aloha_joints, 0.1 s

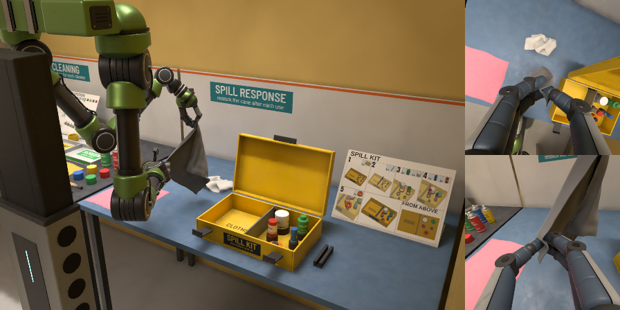R joints -30 -18 104 71 -31 26, 484 43 1043, 90 30 -30, 32 -95 0, 0, tips 0 -5 146, 12 4 148, -12 6 147. L joints -21 25 106 26 -90 129, 614 -18 1208, 32 0 -95, 24 -97 8, 0, tips 0 5 145, 12 -3 147, -12 -1 147. Torso joints 798. Base. Camera -700 -1067 1736, 78 50 -38, 54 -84 -1
[-0.366, 0.439, 1.856, 0.452, -1.571, 2.254, 0.00, 0.000, 0.005, 0.145, 0.012, -0.003, 0.147, -0.012, -0.001, 0.147, -0.526, -0.318, 1.819, 1.239, -0.537, 0.449, 0.00, 0.000, -0.005, 0.146, 0.012, 0.004, 0.148, -0.012, 0.006, 0.147, 0.798, 0.000, 0.000, 0.000]

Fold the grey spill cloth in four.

[-0.362, 0.466, 1.740, 0.466, -1.522, 2.236, 0.00, 0.000, -0.015, 0.134, 0.012, 0.015, 0.138, -0.012, 0.016, 0.138, -0.629, -0.405, 2.047, 0.717, -0.527, 1.094, 0.00, 0.000, 0.018, 0.132, 0.012, -0.016, 0.137, -0.012, -0.011, 0.138, 0.798, 0.000, 0.000, 0.000]
